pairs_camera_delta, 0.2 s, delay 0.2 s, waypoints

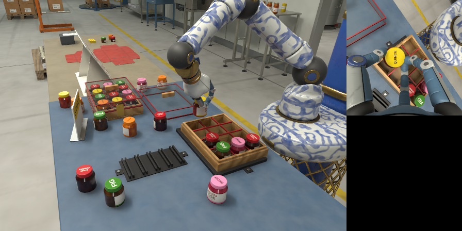R 114 -50 907, 38 46 81, 77 33 -55, 25, tips 0 -49 146, 6 4 145, -5 4 146. Base. Camera 545, 2 -87 -49

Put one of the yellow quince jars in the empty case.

position x=+35 y=-7 z=+13 rotation rx=+0.7 ry=-27.5 rz=-16.1 grip=-1 thumb thumb_x=+0 thumb_y=+19 thumb_z=-3 index index_x=-20 index_y=-12 index_z=-15 middle middle_x=+18 middle_y=-11 middle_z=-14 | base forward=+0 left=+0 turn_left=+0.0
